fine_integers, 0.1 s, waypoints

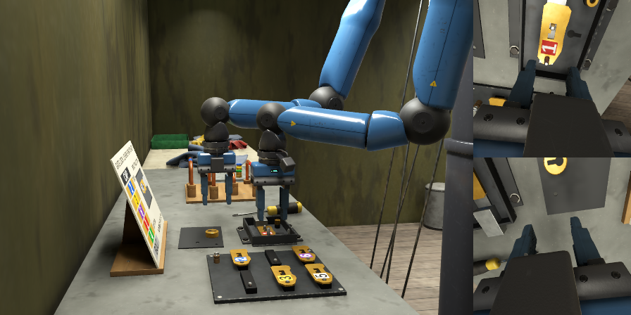R 527 -107 77, 0 0 -100, 100 -1 0, 50. L 408 18 65, 0 -1 -100, -100 1 0, 44. Base. Camera 625 1065 356, -13 -98 -14, -99 13 -1
52653,-10700,7670,22345,22030,-5,4988,40769,1798,6530,22137,-22284,109,4414,0,0,0

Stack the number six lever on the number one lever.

52633,-10689,7652,22309,21996,107,4988,39999,7540,6646,22138,-22263,-1,4514,3,39,2
